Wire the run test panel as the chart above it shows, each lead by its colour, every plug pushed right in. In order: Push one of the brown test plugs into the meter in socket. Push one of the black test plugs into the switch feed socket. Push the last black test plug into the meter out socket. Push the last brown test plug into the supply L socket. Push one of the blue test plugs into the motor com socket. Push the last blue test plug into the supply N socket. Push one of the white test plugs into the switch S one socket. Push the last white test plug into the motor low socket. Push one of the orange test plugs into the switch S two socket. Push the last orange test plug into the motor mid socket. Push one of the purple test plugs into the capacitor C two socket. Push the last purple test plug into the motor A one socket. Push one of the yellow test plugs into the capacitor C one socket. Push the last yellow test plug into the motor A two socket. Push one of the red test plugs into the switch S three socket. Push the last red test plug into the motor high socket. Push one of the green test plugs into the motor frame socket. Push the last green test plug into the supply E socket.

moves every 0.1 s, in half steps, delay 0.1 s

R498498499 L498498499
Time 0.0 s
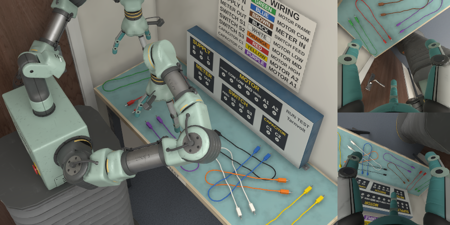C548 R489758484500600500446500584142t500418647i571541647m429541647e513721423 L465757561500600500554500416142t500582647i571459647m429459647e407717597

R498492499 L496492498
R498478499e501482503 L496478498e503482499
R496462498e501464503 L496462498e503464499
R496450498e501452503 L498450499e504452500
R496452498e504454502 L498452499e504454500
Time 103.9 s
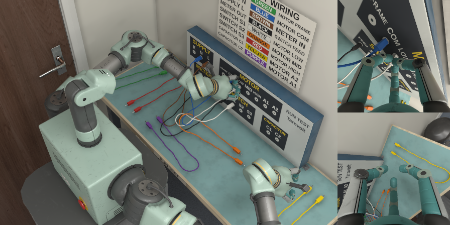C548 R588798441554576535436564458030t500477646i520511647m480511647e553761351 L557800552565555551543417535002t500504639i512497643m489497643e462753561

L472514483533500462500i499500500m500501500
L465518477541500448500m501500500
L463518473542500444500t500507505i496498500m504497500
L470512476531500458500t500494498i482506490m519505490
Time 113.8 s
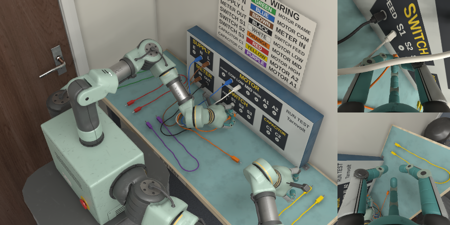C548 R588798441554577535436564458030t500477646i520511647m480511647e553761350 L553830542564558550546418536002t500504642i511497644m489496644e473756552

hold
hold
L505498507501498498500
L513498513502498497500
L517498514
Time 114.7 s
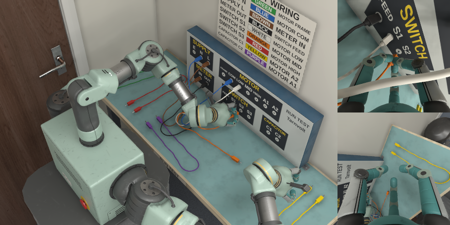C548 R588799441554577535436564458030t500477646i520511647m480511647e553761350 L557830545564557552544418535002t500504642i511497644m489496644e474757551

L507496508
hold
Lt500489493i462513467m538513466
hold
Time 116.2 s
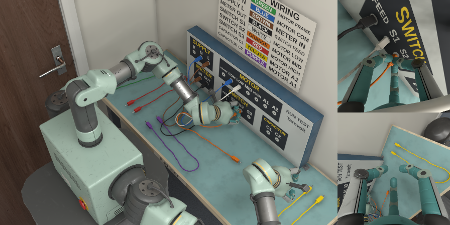C548 R588798440554576535436564458030t500477646i520511647m480511647e553762351 L560830547564557551545418535002t500504642i511496644m489496644e475757550

Lt500482486i467518471m533517471
hold
hold
L501498506t500491494i481509488m519510488
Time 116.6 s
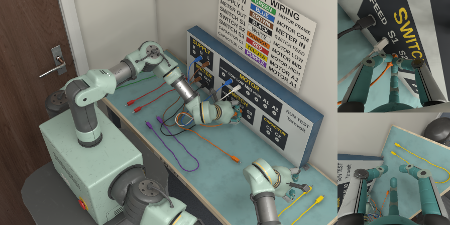C548 R588798440554576535436564458030t500477646i520511647m480511647e553761351 L560830547564557551545418535002t500503641i511496644m489496644e475756550

L493498499t500501501i499500500m501500500
L488498496t500502501i501499500m499499500
L485494490t500503501i502498500m498498500
L466476478t500504500i502498500m498498500
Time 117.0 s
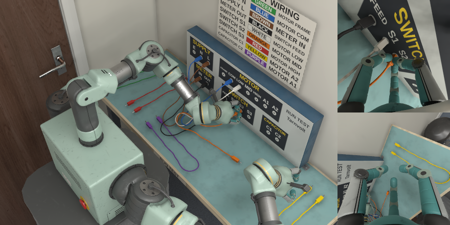C548 R588799441554577535436564458030t500477646i520511647m480511647e553761351 L560830547564557552544418535007t500506642i514495645m487495645e475756551

R492498504 L443452465t500510501i505495500m494495500
R476506527501510498500 L415420459497498500500t500513503i506494501m494495501
R459518555501520498500 L394400460498498503500t500512503i504496501
R440526585502534497500 L386396476495496506500t500508503m498497501
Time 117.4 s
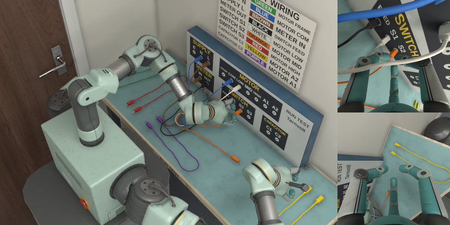C548 R586800444555576533435565461030t500477646i520511647m480511647e555763355 L549820541564557551544418536024t500518644i519490646m481490645e471749554

R432528602504544495500 L387400492494496508500t500504502i501499501
R429524609502550494500 L392410511494496508500m499499501e431410535
R429516609502552491500e555486724 L396420525493496509500t500501501
R432510605502554491500e537440731 L399428535493496509500
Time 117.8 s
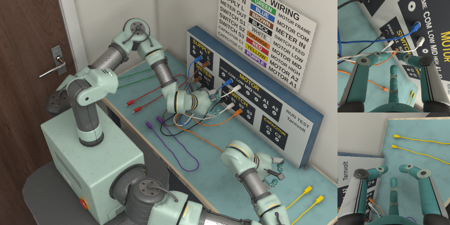C548 R576805459563575519428566478030t500477646i520511647m480511647e566768384 L532806541561561550547421539029t500522646i520489646m480489646e460735560

R431510606502558488500 L397434546493496509500
R429512612502564488500 L388438564491496511500
R422516622500572487500 L379444582490494513500
R415520629497578488500e403392778 L371452602490494513500
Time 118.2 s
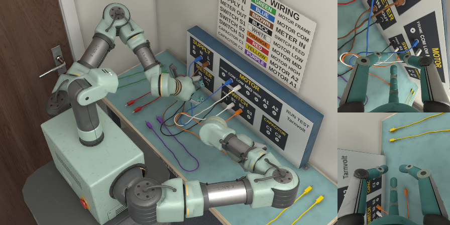C548 R566808476569572498428569502030t500477646i520511647m480511647e566751423 L516797550556567549551426544030t500523647i520489646m480489647e440725568

R412526634497580488500 L370464609488494511500
R414536631499576489500 L375478610488496511500
R420550623499570489500 L381492605490496510500e313548520
R434572606499562492500 L386504599493496509500e323572511
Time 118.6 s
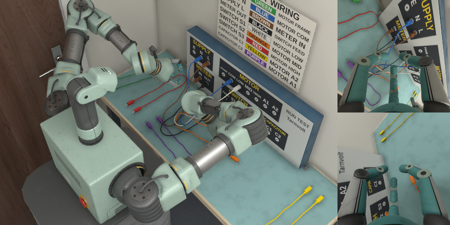C548 R552813496567567467440575529030t500477646i520511647m480511647e545743461 L496793568551573546554432550030t500523647i520489646m480489647e409727574

R446592590499554494500 L390516594494496508500e335580499
R465600564500540497500e406624576 L394524582e353578489
R480598538e436622542 L400530569
R493578512 L424524544
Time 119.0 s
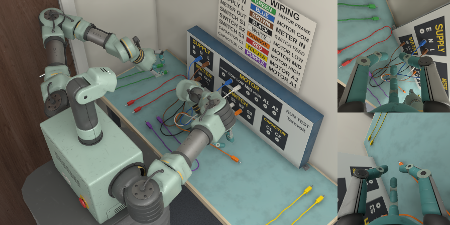C548 R545828509558564450451576542030t500477646i520511647m480511647e529759477 L479796582548576544555435553030t500523647i520489646m480489647e384739573

R500550500 L454516522
hold
hold
hold
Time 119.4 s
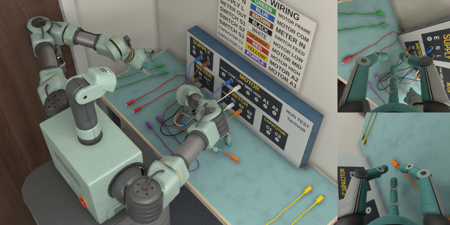C548 R545835509557565450451576542030t500477646i520511647m480511647e527766477 L473799585547576545555435552030t500523647i520489646m480489647e377743571

hold
hold
hold
hold
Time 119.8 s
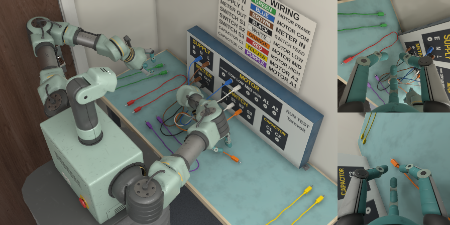C548 R545835509558565450451576542030t500477646i520511647m480511647e527766477 L473799585547576545555435553030t500523647i520489646m480489647e377743571

hold
L501496496
R501496496 L502494494
L503494492
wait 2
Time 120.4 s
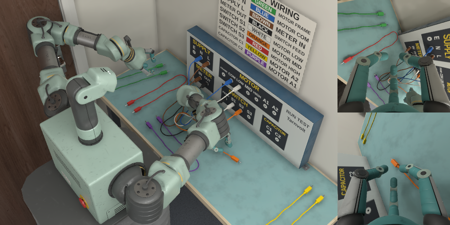C548 R545835509558565450451576542030t500477646i520511647m480511647e528765477 L473798585547576545555435552030t500523647i520489646m480489647e377743571

hold
hold
R514504483
R528514471501500498500
R541526461
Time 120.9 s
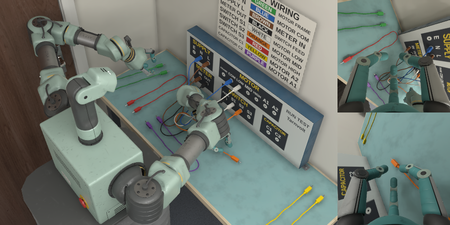C548 R546835508558565450451576542030t500477646i520511647m480511647e529766475 L473798585547576545555435552030t500523647i520489646m480489647e377743571

R541534461
R533538468
R521538476
R510528487
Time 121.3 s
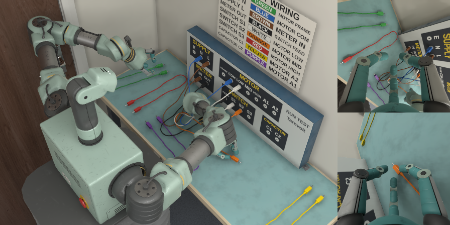C548 R552841503558565450451576542030t500477646i520511647m480511647e534770471 L474798585547576545555435552030t500523647i520489646m480489647e377743571

R503516492t500504500i496498500m504498500
R501508496t500510500i495497500m504497500
Ri495498500m504498500
Rt500505500i495498500m505498500
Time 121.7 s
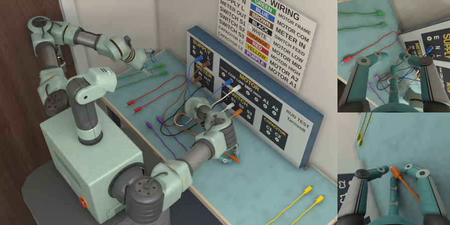C548 R553844502558564450452577542020t500483646i517508647m483508646e534772471 L473798585547576545555435553030t500523647i520489646m480489647e377743571

R501502496t500502500i495499500m505499500
Rt500502499i496500499m503500499
Rt500510495i487494493m512495493
Rt500516491i480490486m520490487
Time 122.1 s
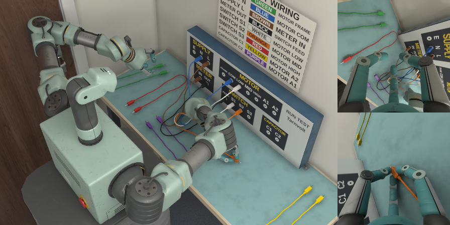C548 R553844502558564450452576542012t500487646i513506646m486506646e534773471 L474798585547576545555435552030t500523647i520489646m480489647e377743571

R500498497t500522486i471485477m529485478
Rt500523484i466483469m534483470
Ri466484470
Rt500521485
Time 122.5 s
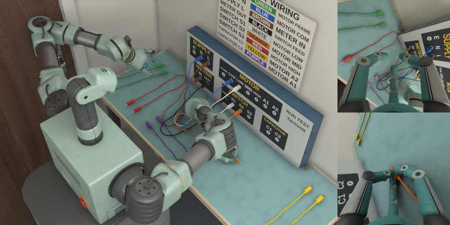C548 R553844502558564450452577542003t500495642i511503644m488504644e534773471 L474798585547576545555435552030t500523647i520489646m480489647e377743571

hold
Rm534484470
Ri466485470
hold
R498494496
R497472498
R497444500500494500500
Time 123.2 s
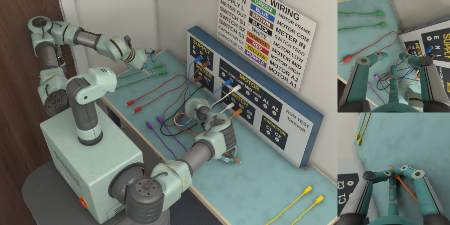C548 R553844502558564450452577542003t500495642i511503644m489504644e534772471 L474798585547576545555435552030t500523647i520489646m480489647e377743571

R492408507498474499500
R484388513498450496500t500519486i466486470m535485470
R478384521498432496500e532418482
R477390525498422496500e537432473
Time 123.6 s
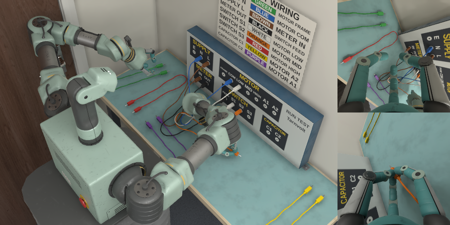C548 R552831504566564460446577534002t500495642i511503644m489504644e538759469 L474799585547576545555435552030t500523647i520489646m480489647e377743571

R478402531498418496500
R480410535499416494500e536458465
R481416541499416494500e537470460
R482420545501416493500i465487470m535485469e545496449
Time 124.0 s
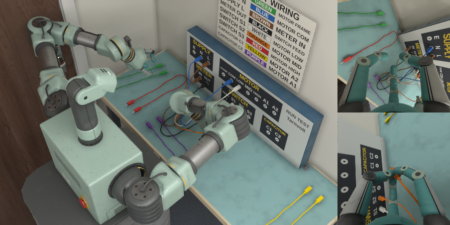C548 R549816510578562492439579507002t500496642i511503644m489504644e544750464 L473798585547576545555435552030t500523647i520489646m480489647e377743571

R486426553501416493500
R496428560502416494500
R513436574502418494500e554554425
R533448584502422494500t500518488e546548429 Le504496501
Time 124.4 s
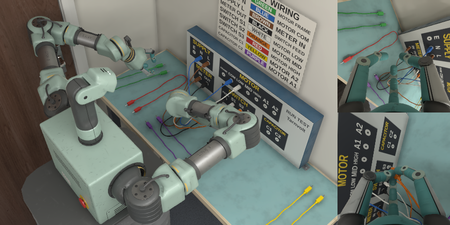C548 R547805520575560528444580480002t500496642i511504644m489504644e552755454 L473798585547576545555435552030t500523647i520489646m480489647e377743571

R549464587502440494500
R558478579
R548492556t500517488i464487469m536485468
R531500532
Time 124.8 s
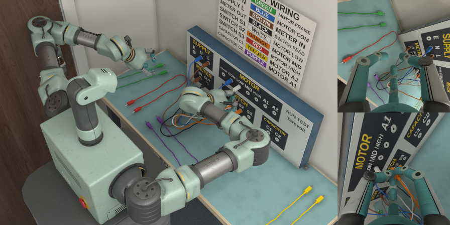C548 R554799534565558549454581465002t500496642i511504644m489504644e556759448 L474798585547576545555435552030t500523647i520489646m480489647e377743571

R513500513503498500500
hold
hold
hold
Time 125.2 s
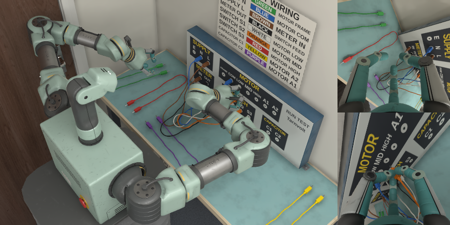C548 R557800537565557550455582465002t500496642i511504644m489504644e556760448 L473799585547576545555435552030t500523647i520489646m480489647e377743571

Rt500516489m537485467
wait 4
Rt500515490i463487468m537485466
hold
hold
R508498506501500498500
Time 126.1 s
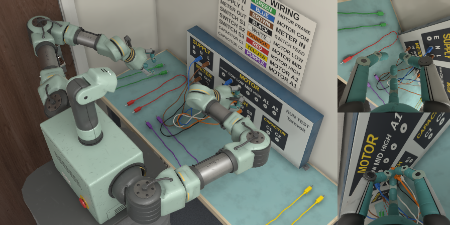C548 R557800537564557551455582465002t500496642i511504644m489504644e556760448 L474798585547576545555435552030t500523647i520489646m480489647e377743571

R517498514502500497500
R520498516
R520498513502502497500t500514490i463487467m538485465
R515496510
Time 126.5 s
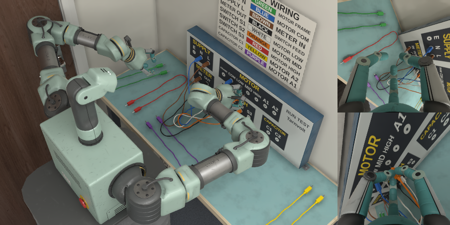C548 R560800540565556551456583466002t500496642i511504644m489504644e555760448 L474798585547576545555435552030t500523647i520489646m480489647e377743571

R513496506
R512496504
R510496503
Rt500514491m538486465
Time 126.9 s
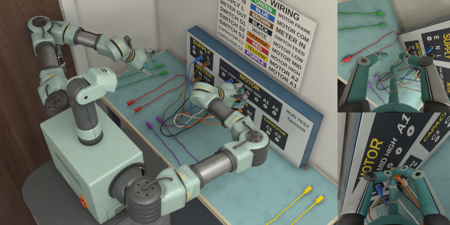C548 R562800541566555551456583466002t500496642i511504644m489504644e555760449 L473798585547576545555435552030t500523647i520489646m480489647e377743571

R503496500
hold
Rt500513492i463488468m538486466
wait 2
R504498501
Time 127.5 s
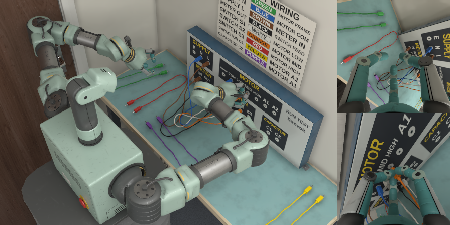C548 R562800541566555551456583466002t500496642i511504644m489505644e555760449 L473798585547576545555435552030t500523647i520489646m480489647e377743571

R509498505
R514498508
R517496511t500512492i463488469
R518498512
R520496513
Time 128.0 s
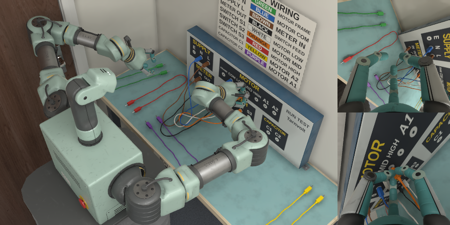C548 R563800543566556551456583466002t500497642i511505644m489505644e554760449 L473798585547576545555435552030t500523647i520489646m480489647e378742571

Rt500511493i463488469m537487466
R518498509
Rt500519485i467482470m533482471
hold
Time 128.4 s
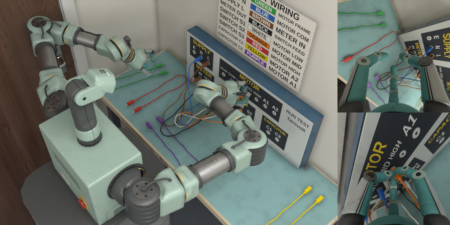C548 R564800543566556551456583466002t500497641i511505644m489506644e554760450 L473798584547576545555435552030t500523647i520489646m480489647e378742571

Rt500518486
hold
R506500502t500512492i473487480m526487480
R501500498t500504498i490495495m510495495
R497500495t500499500i501500500m499500500
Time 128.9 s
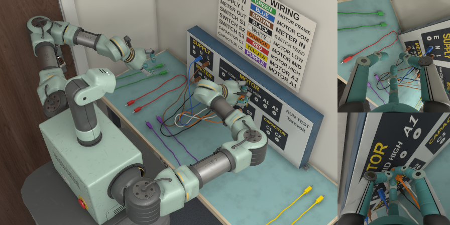C548 R564800544566556551456583466001t500499640i511503644m489505644e554760450 L473798585547576545555435552030t500523647i520489646m480489647e378742571

R493500492500500500500t500498500i501501500m498501500
R487498487t500497500i502502500m498501500
R469484475t500496500i502502500m497502500
R446466462500498500500t500486503i506506501m493506501
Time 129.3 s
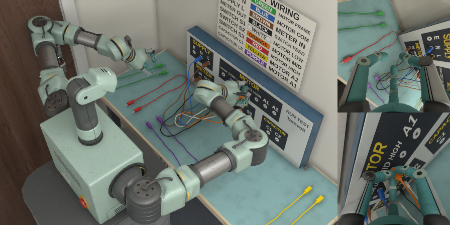C548 R564800543566556551456583466007t500495641i514505645m486505644e555760449 L474799585547576545555435553030t500523647i520489646m480489647e377743571

R413454452500488500500t500484504i507508501m495505501
R386454448499474502500t500487505i505506502m496504502 L498496496
R366468453498456503500i502502501
R357482458498442503500t500497502
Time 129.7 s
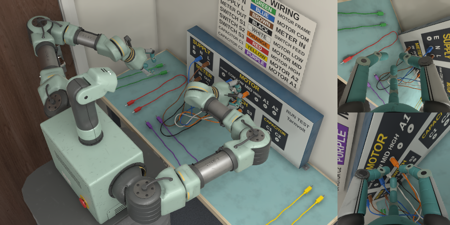C548 R550794537561556556459583463028t500479645i520512646m481511646e556756447 L473798585547576545555435552030t500523647i520489646m480489647e377743571

R355500467495432503500
R359512475495426503500
R364524482495422503500
R370532487495422503500
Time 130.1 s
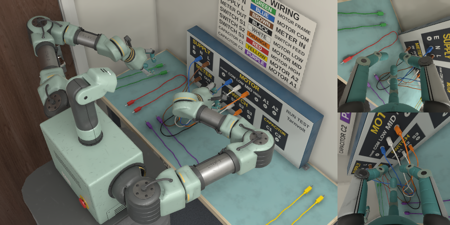C548 R527794533537558572473581448029t500478647i520511646m480511647e558758443 L474798585547576545555435552030t500523647i520489646m480489647e377743571

R377540492496422502500
R378548496494422501500
R382558498494422501500
R384568502494422501500
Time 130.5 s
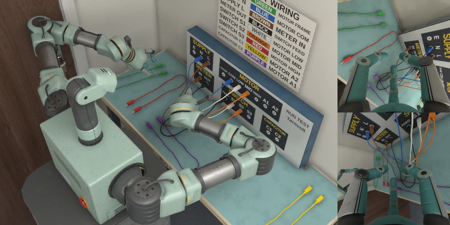C548 R507801532505561579497579439029t500478647i520511646m480511647e558763442 L474799585547576545555435552030t500523647i520489646m480489647e377743571

R387580507497422500500
R390594510497424500500
R400608513497432500500
R412618515497442500500e466544542
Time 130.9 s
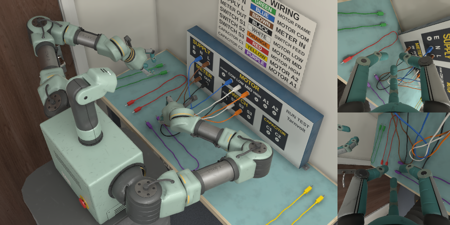C548 R488814533473563572522577441029t500478647i520511646m480511647e556769445 L473799585547576545555435552030t500523647i520489646m480489647e377743571

R435612515498462499500e463558537
R456596511500478500500
R478566505
R489538501
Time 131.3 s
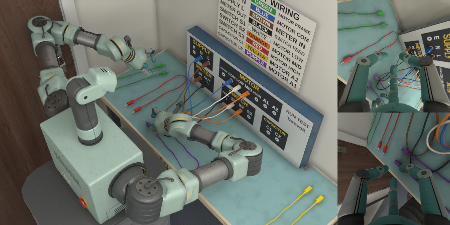C548 R477831536459564564535577446029t500478647i520511646m480511647e551778450 L473799585547576545555435553030t500523647i520489646m480489647e377742571

hold
hold
hold
hold
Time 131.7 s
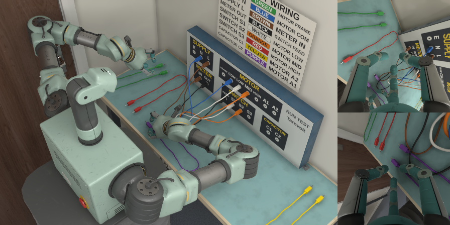C548 R477835536458564564535577446029t500478647i520511646m480511647e550780450 L474798585547576545555435552030t500523647i520489646m480489647e377742571

R490504513498498499500
R480512528498496499500
R472524542498494499500
R474534543498494499500
R480538535
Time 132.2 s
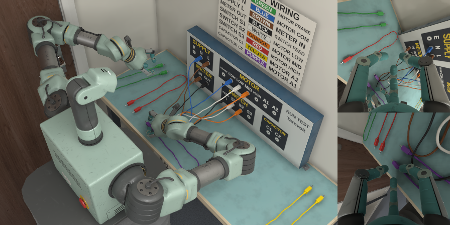C548 R474838540457565563536576446029t500478647i520511646m480511647e546779456 L474799585547576545555435552030t500523647i520489646m480489647e377742571

R485538522
R491528511
Rt500504500i497499500m504498500
R498506499t500505500i491496500m505498500
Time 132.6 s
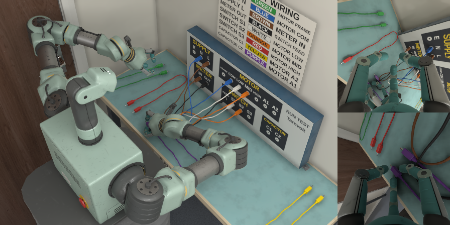C548 R472843545456565562537576446029t500478647i520511646m480511647e542781459 L473799585547576545555435552030t500523647i520489646m480489647e378742571

Rt500505500
R500504497t500505500i495499500m505498500
Rt500505500i497499500m504499500
R500502497t500503498i496498498m504499498
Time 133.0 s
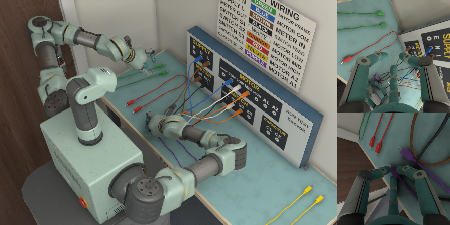C548 R472844545456565562537576446015t500484647i513507646m485507646e542782459 L473798585547576545555435552030t500523647i520489646m480489647e378742571

Rt500511494i485492492m514493492
Rt500519489i474486482m525487483
Rt500526483i465482469m535482471
Rt500522484i464483468m536483469
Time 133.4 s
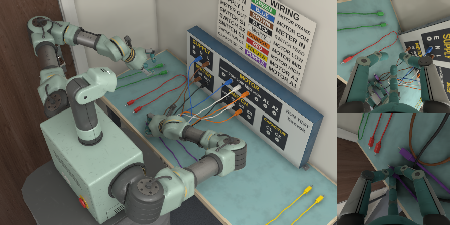C548 R472845545456565562537576446004t500493642i510503645m487503645e542782459 L474799585547576545555435552030t500523647i520489646m480489647e378742571

Rm535484470
Rt500521485i465484469
hold
Rt500520486
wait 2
R502476494
R511450489e518464496
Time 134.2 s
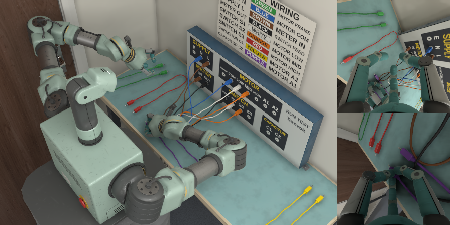C548 R472844545456565562537576447003t500495642i510502645m488502644e542782459 L473799585547576545555435552030t500523647i520489646m480489647e378742571

R541426471501506498500e541454471
R573416453500514500500e563452440
R605424435502530501500
R623438422503544502500
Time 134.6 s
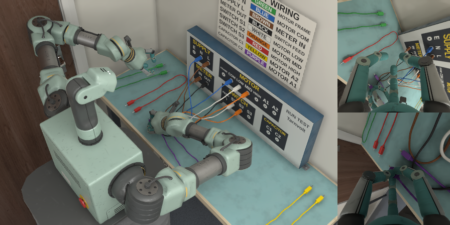C548 R479834541459565564535576445002t500495641i510502645m488502644e550776451 L473799585547576545555435552030t500523647i520489646m480489647e378742571

R633454416504558501500
R638464416504568501500
R639472418506576499500
R639478421506580499500e517552391
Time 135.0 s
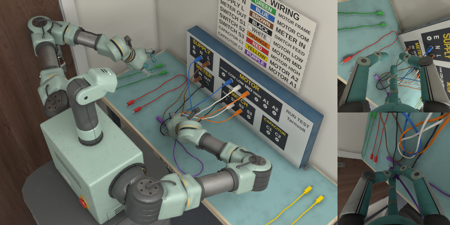C548 R500827528480564574517577438002t500495641i510502645m488502644e559781431 L474798585547576545555435552030t500523647i520489646m480489647e377743571

R636484424506582499500
R637490427506582499500
R639494431507582498500
R640498432507582498500
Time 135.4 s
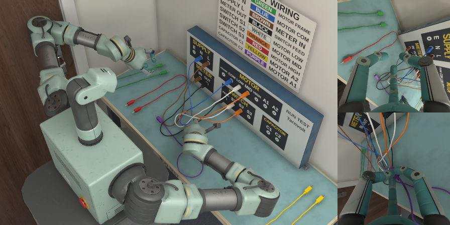C548 R523825517514562577489579439002t500495641i510502645m488502644e560788417 L473798585547576545555435552030t500523647i520489646m480489647e377742571

R645500433505580497500
R648504436505578497500
R653508442505574497500
R658512449502566497500
